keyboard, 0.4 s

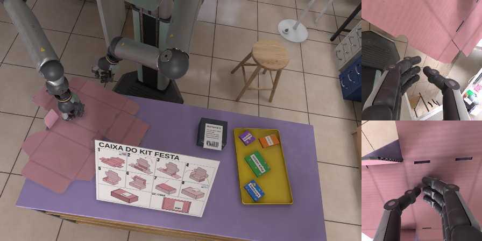R -368 1059 534, 0 100 -1, 40 1 91, 3, tips 0 -11 145, 23 9 146, 0 10 146, -23 9 146. L -279 1046 739, -47 88 1, -87 -47 -12, 4, tips 0 12 145, 23 -10 147, 0 -10 146, -23 -10 147. Base. Camera 1899, 9 89 44, 99 -10 0

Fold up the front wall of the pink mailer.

R> f1 index 0 1 2 L> x1
